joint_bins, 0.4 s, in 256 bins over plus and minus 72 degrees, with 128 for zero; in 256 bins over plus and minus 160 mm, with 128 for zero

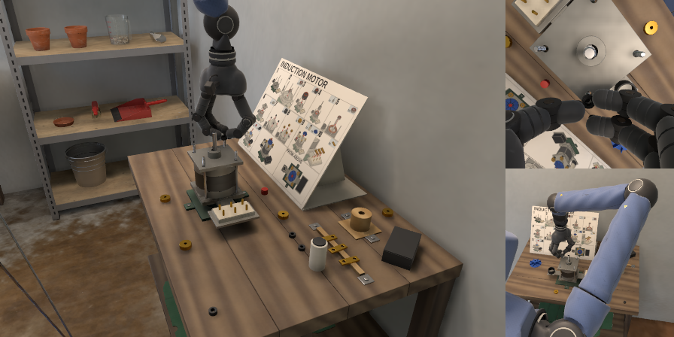R joints 123 18 -120 109 -63 24 39, 700 -7 152, 0 0 -100, -76 65 0, 4, tips 0 -17 159, 15 12 160, -15 7 159. Torso joints 625. Base. Camera 481 -881 542, 28 84 -47, 95 -31 0

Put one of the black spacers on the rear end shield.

127 128 128 128 128 126 128 0 128 128 128 128 128 128 128 128 128 128 128 128 128
